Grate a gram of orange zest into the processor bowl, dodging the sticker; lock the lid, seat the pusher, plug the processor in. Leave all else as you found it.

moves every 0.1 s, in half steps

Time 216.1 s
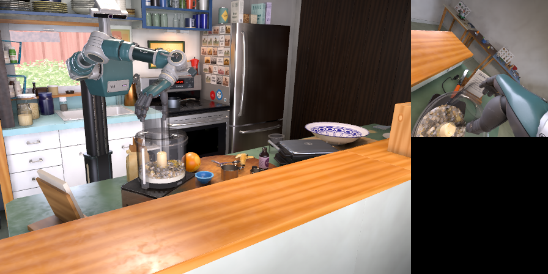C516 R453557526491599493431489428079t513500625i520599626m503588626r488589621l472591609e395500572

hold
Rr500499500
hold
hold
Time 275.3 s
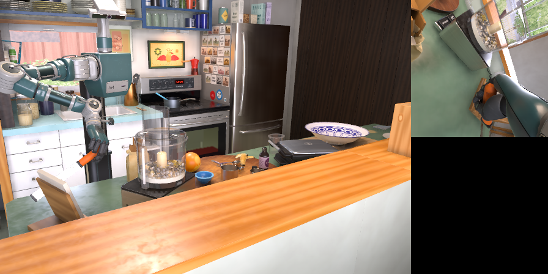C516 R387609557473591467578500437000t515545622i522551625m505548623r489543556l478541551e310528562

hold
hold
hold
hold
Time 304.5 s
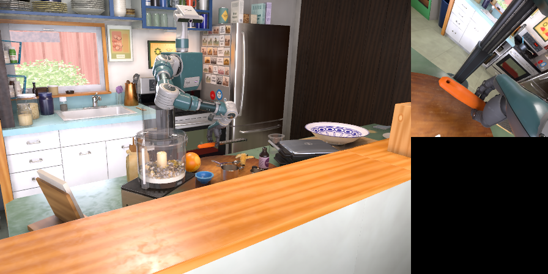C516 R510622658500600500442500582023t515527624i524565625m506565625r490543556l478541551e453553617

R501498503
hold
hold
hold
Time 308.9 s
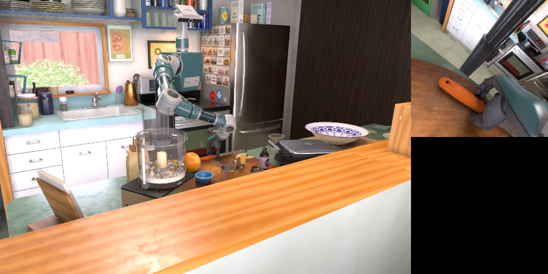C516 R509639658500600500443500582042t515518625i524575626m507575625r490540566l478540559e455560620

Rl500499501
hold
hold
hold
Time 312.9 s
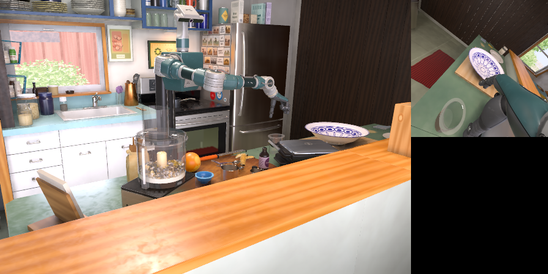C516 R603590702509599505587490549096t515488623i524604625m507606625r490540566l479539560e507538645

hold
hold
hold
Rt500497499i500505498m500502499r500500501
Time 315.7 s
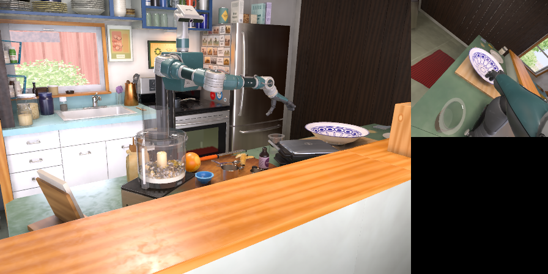C516 R603590702509599504587490549096t515464606i521630607m504630608r487631605l469625583e507538645

hold
hold
hold
hold
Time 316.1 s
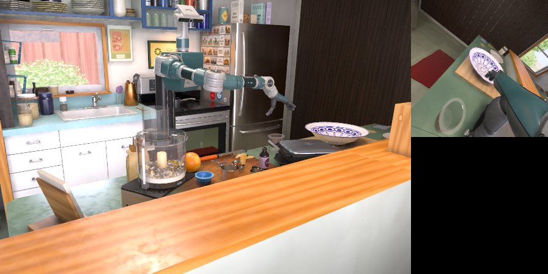C516 R603590702509599504587490549096t515464606i521630607m504630608r487631605l469625583e507538645

hold
hold
hold
R498532506498498503500t500502503i500497502m500497502r500497502l501498503
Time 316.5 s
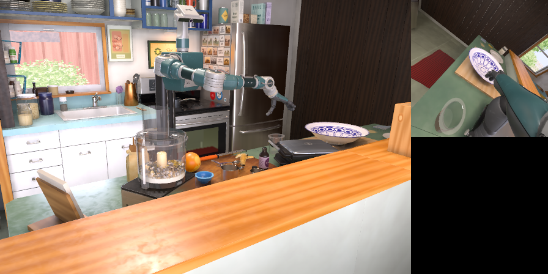C516 R603590702509599504587490549096t515464606i521630607m504630608r487631605l469625583e507538645

R499564509497496505500t500502502m500499500r500494505l501496505
R499578512497494508500t500501502i500496503m500498502r500498502l501498502
R498576511496494507500t500503503i500495504m500496504r500496504l501496505
R496574509496494507500t500503504i500495504r500496503
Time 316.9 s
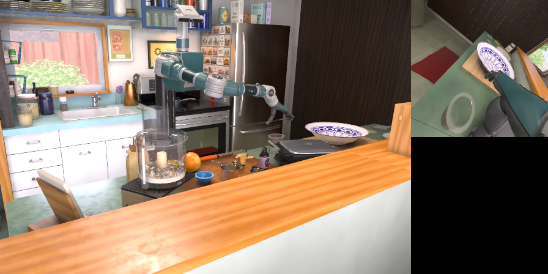C516 R603606703504600502585495552096t515466609i521626611m504628611r487627608l471620589e509546651

R497570508496494507500t500504504i500495504m500495504r500495504l501498503e511530534
R498560506497496505500t500504503m500496503e509524530
R499548504t500503502
R498540503t500501500m501500500
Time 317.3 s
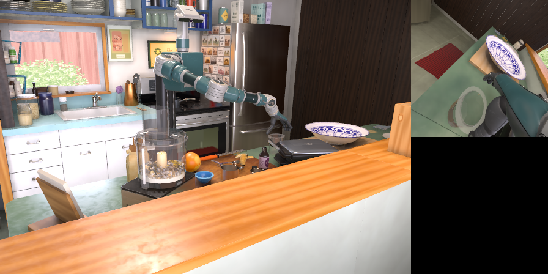C516 R603619704500600500584500555096t515471613i521621614m504622615r487622612l472617592e510552656

R499532502t500503502i500497502m500499501
R499518502t500501500i501500500m499500500
Rt500503502i500498501m500498501
Rt500499499i500502499m500500501
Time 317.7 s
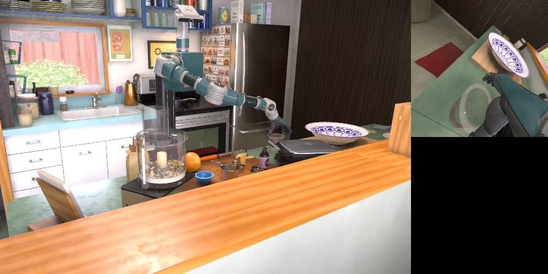C516 R603624704500600500584500555096t515473614i521619615m504621615r487622612l472617593e510555658

Rt500502501i500498501m500499501r500496503l500497502
Rt500507503i500496502m500498501r500493505l500495504
Rt500504502i500496503m500495503r500495503l500496504
Rt500508506i500492506m500490507r500493505l499494504
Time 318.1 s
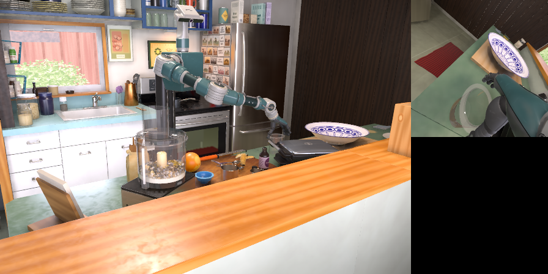C516 R603624704500600500584500555096t515478617i521616617m504619617r487616616l473610598e510555658

Rt500508506i500491507m500489508r500489505l499492506
Ri500488506m500488505r500488504l500491506
Rt500499499i500486504m500487502r500487502l501492505
Rt500491494i500499500m500488501r500489501l501494503
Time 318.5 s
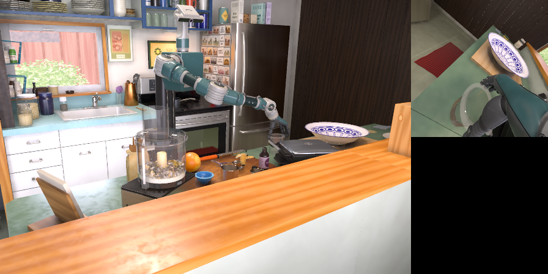C516 R603624704500600500584500555096t515483621i521606624m504604625r487603621l472601604e510555658

Ri500503499m500489500r500494500
Rm500494500r500495500l500497501
Rt500501500m500500501r500501500l500501500
Rt500508504i500497501m500500501
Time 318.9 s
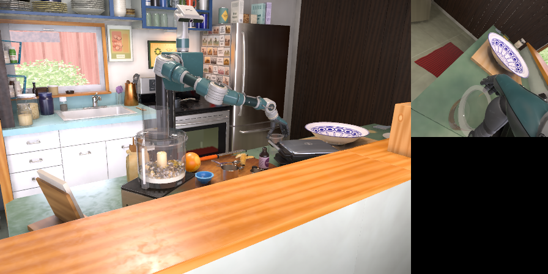C516 R603624704500600500584500555096t515475616i521608623m504594625r488595621l473596606e510555658

Rt500514505i500493502m500498500
Rt501515505i500492502m500496499
Rm500495499
Rt500510504i500496501m500494500
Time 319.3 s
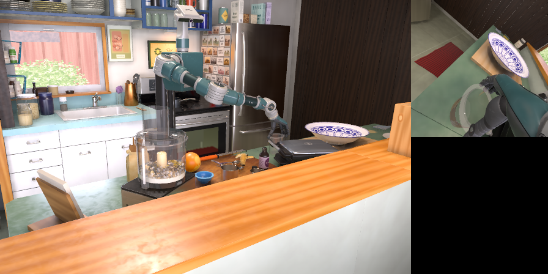C516 R603624704500600500584500555096t515482618i521603624m504596625r487597622l472598606e510555658

hold
Rm500493500
hold
hold
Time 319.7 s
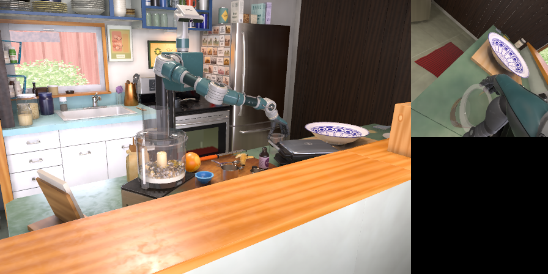C516 R603624704500600500584500555096t515483619i521603624m504596625r487597622l472598606e510555658

hold
hold
Rt498507502i499495501m501492500
hold
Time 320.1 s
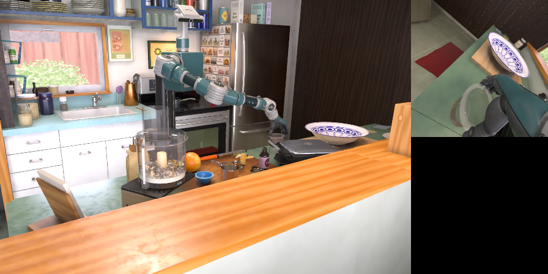C516 R603624704500600500584500555096t516484620i521603624m503596625r487597622l472598606e510555658

hold
hold
hold
Rt497506502i500494502m501492501
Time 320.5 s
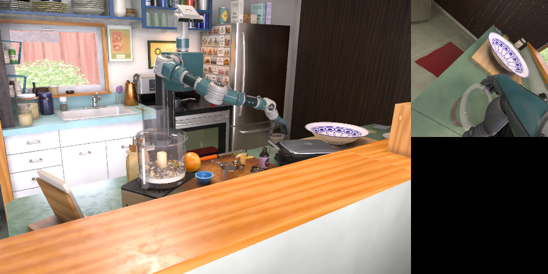C516 R603624704500600500584500555096t516484620i521603624m504596625r487597622l472598606e510555658

hold
hold
Rt498505501m501491500
hold
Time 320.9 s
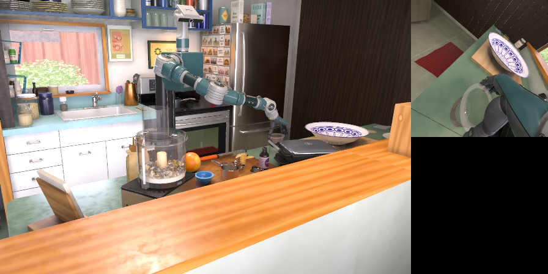C516 R603624704500600500584500555096t514484621i522603624m504597626r487597622l472598606e510555658

hold
hold
Rt500505501i499494501m500492500
hold
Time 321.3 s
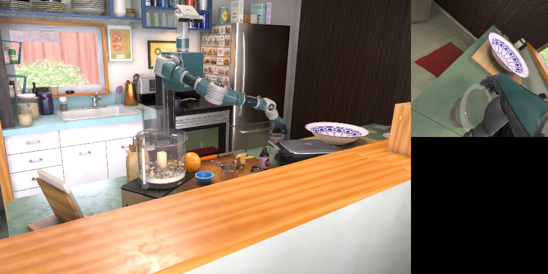C516 R603624704500600500584500555096t514484620i522602625m504596626r487597622l472598606e510555658

hold
Rt499511503i499490503m501488500r500496500l500496502
Rr500495500l500495502
hold
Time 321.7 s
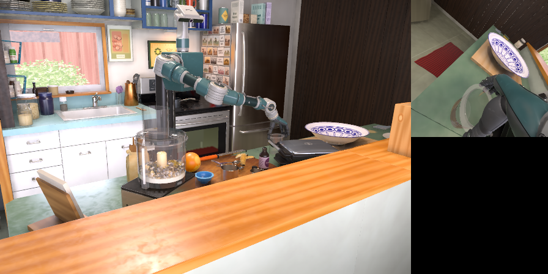C516 R603624704500600500584500555096t515484621i522602625m504595626r488594622l472595607e510555658

hold
hold
hold
hold
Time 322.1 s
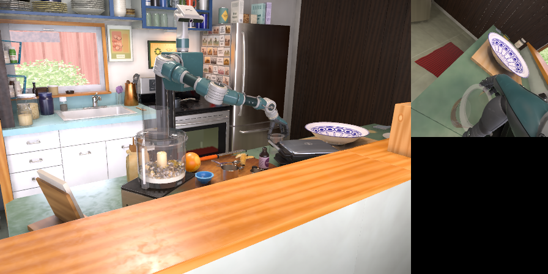C516 R603624704500600500584500555096t515484621i522603625m504595626r488592622l472593608e510555658

hold
hold
hold
hold
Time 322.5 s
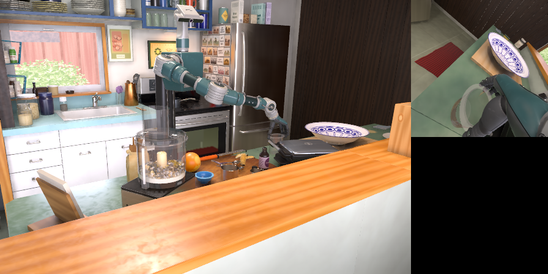C516 R603624704500600500584500555096t515484621i522603625m504595626r488592622l472593608e510555658

hold
hold
hold
Ri498488503m501488500
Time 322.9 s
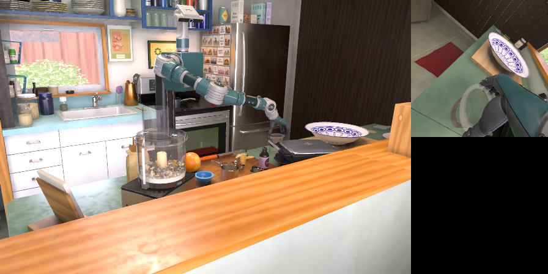C516 R603624704500600500584500555096t515484621i522603625m504595626r488592622l472593608e510555658

hold
hold
hold
hold
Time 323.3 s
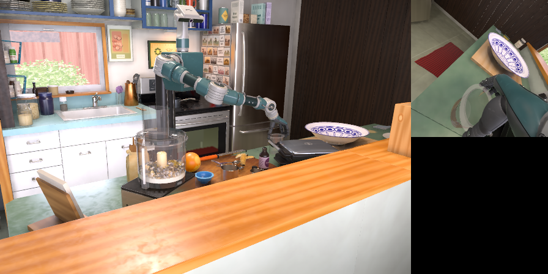C516 R603624704500600500584500555096t515484621i521603625m504595626r488592622l472593608e510555658

hold
hold
hold
hold
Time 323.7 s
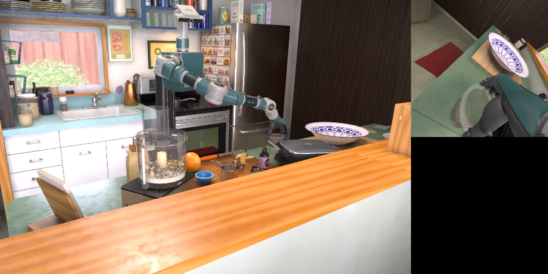C516 R603624704500600500584500555096t515484621i521603625m504595626r488592622l472593608e510555658

hold
hold
hold
hold
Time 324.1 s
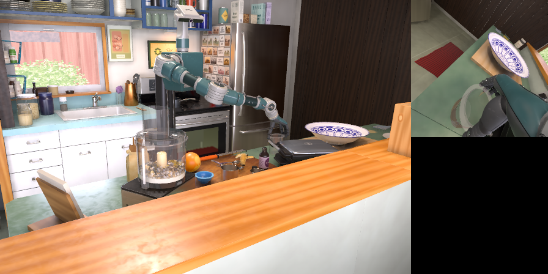C516 R603624704500600500584500555096t515484621i521603625m504595626r488592622l472593608e510555658

hold
hold
hold
Rt498511502i499486503
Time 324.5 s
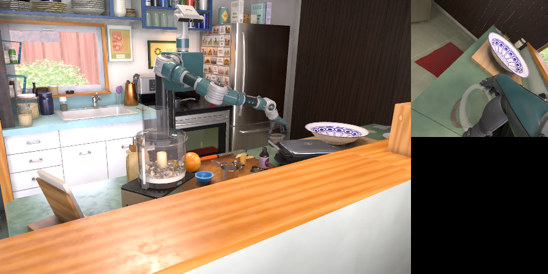C516 R603624704500600500584500555096t515484621i521603625m504595626r488592622l472593608e510555658

hold
hold
hold
hold
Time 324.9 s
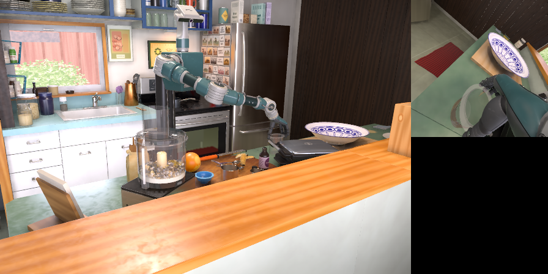C516 R603624704500600500584500555096t515484621i522602625m504595626r488592622l472593608e510555658

hold
hold
hold
hold
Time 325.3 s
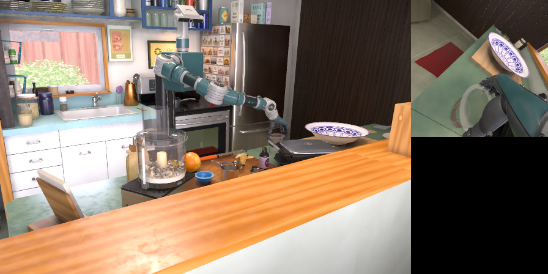C516 R603624704500600500584500555096t515484621i522602625m504595626r488592622l472593608e510555658

hold
hold
hold
hold
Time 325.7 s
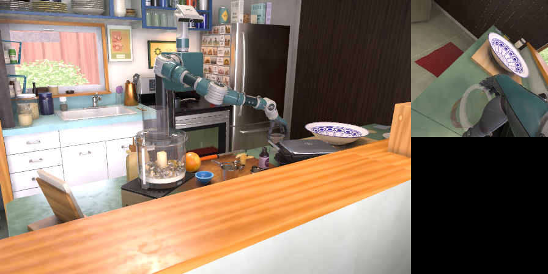C516 R603624704500600500584500555096t515484621i522602625m504595626r488592622l472593608e510555658

hold
hold
hold
hold
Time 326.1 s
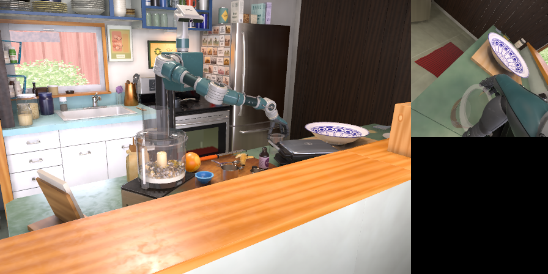C516 R603624704500600500584500555096t515484621i522602625m504595626r488592622l472593608e510555658

hold
hold
hold
hold
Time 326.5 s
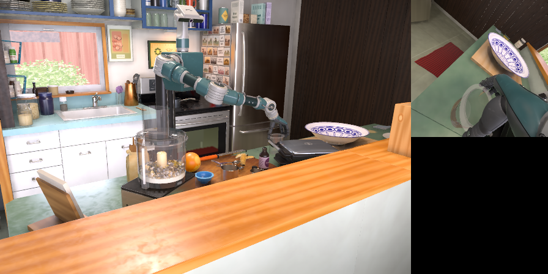C516 R603624704500600500584500555096t515484621i522602625m504595626r488592622l472593608e510555658

hold
hold
hold
hold
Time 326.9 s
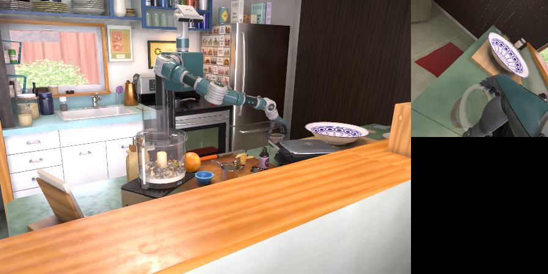C516 R603624704500600500584500555096t515484621i522602625m504595626r488592622l472593608e510555658

hold
hold
hold
hold
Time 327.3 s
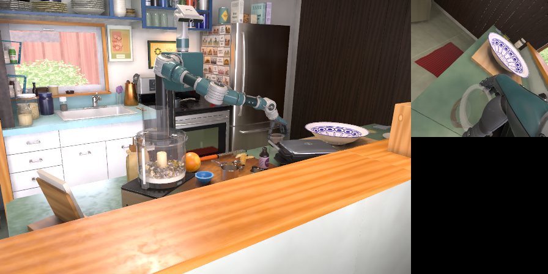C516 R603624704500600500584500555096t515484621i522602625m504595626r488592622l472593608e510555658

hold
hold
hold
hold
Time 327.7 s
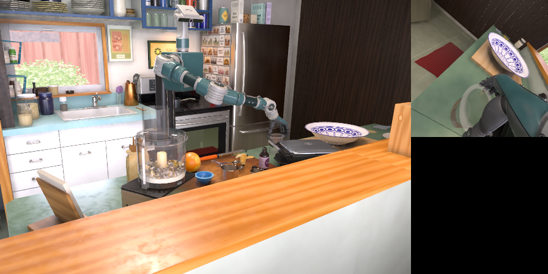C516 R603624704500600500584500555096t515484621i522602625m504595626r488592622l472593608e510555658

hold
hold
hold
hold
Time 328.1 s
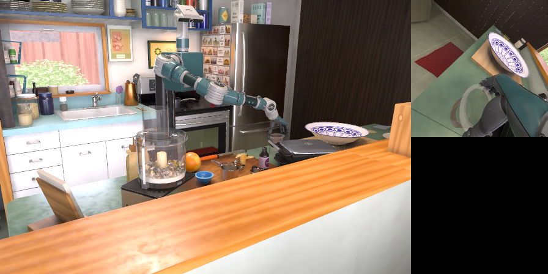C516 R603624704500600500584500555096t515484621i522602625m504595626r488592622l472593608e510555658

hold
hold
hold
hold
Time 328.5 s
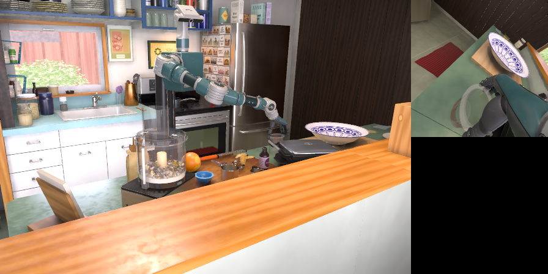C516 R603624704500600500584500555096t515484621i522602625m504595626r488592622l472593608e510555658

hold
hold
hold
hold
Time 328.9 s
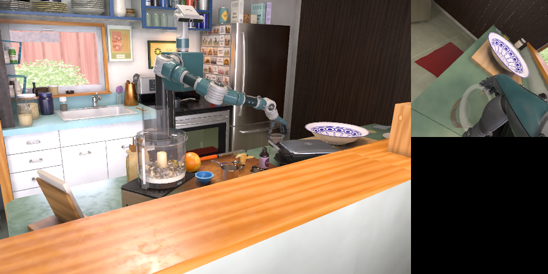C516 R603624704500600500584500555096t515484621i522602625m504595626r488592622l472593608e510555658

hold
hold
hold
hold
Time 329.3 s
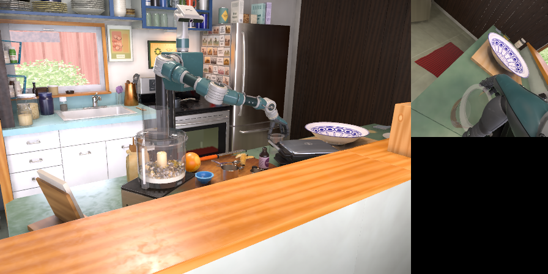C516 R603624704500600500584500555096t515484621i522602625m504595626r488592622l472593608e510555658

hold
hold
R496478502
R496456502
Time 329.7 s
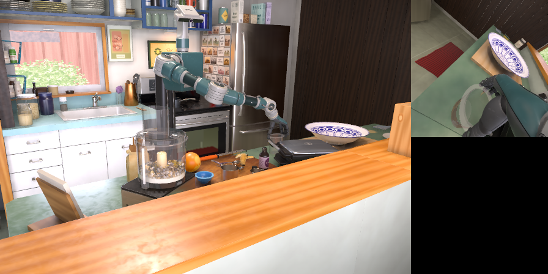C516 R602622704500600500584500555096t515484621i522602625m504595626r488592622l472593608e510554657

R499442502
R496442502
R497440501e501466484
R494438498e502462482
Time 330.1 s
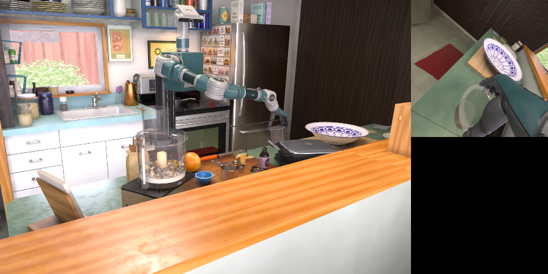C516 R602610704500600500584500555096t515485621i522602625m504595626r488592622l472593608e510547653

R486432493500504500500e496460473
R477428487500508500500e487460465
R464424478500512500500e476456453
R450422467499518502500e466452443
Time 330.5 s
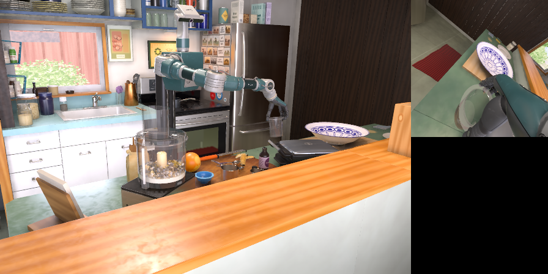C516 R598594701501600500587499550096t515485621i522602625m504595626r488592622l472593608e507538645

R442422461501520503500e458448441
R437424458502522501500
R435426457499522502500
R437426458499524502500
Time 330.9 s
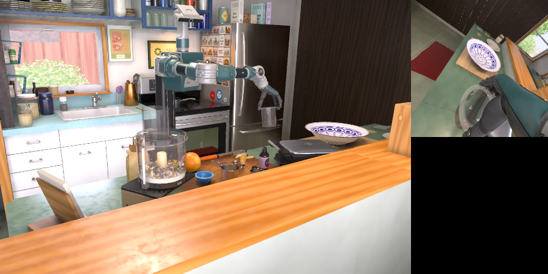C516 R587580692501600500593499537096t515485621i522602625m504595626r488592622l472593608e496527632

R438424459501524503500
R438426456501522503500e443452460
R434430454499522502500
R433432453499524502500
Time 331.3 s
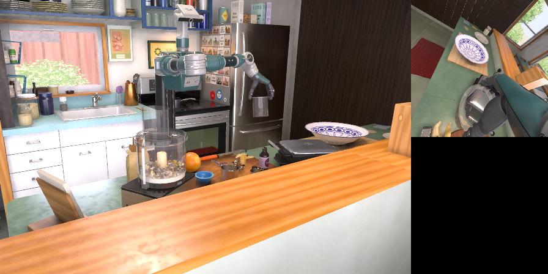C516 R571561681501600500598499518096t515485621i522602625m504595626r488592622l472593608e483517623

R432436450499526502500
R431440449499524502500
R430446446501524503500e423470475
R427448444501526503500
